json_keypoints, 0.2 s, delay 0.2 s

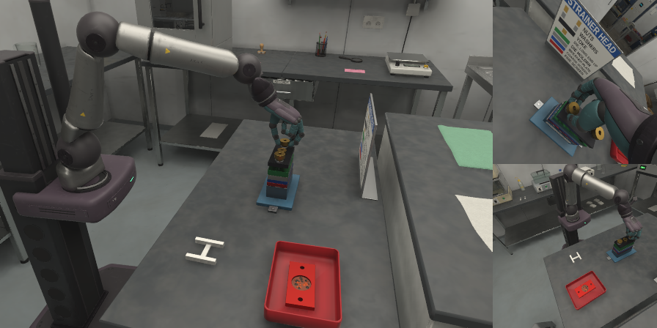R 640 94 144, -1 0 -100, 100 10 -1, 20, tips 13 29 124, 24 64 125, 6 64 125, -10 40 59, -21 39 54. Base. Camera 647 -814 573, -11 87 -49, 99 13 1
{"arm": {"points": [641.1, 94.0, 263.9, 620.0, 92.6, 144.1, 659.4, 96.4, 143.7], "thumb": [12.8, 29.4, 123.9], "index": [24.0, 63.8, 125.1], "middle": [5.6, 64.0, 124.9], "ring": [-9.6, 40.1, 59.1], "little": [-21.0, 39.2, 53.6]}, "base": [0.0, 0.0, 0.000]}

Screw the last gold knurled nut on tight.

{"arm": {"points": [638.9, 95.7, 263.3, 627.6, 100.7, 143.3, 649.9, 90.0, 143.3], "thumb": [19.0, 57.4, 113.4], "index": [21.8, 49.5, 120.5], "middle": [5.2, 49.2, 118.4], "ring": [-10.5, 41.8, 56.7], "little": [-20.9, 40.5, 51.8]}, "base": [-0.1, 0.0, 0.000]}
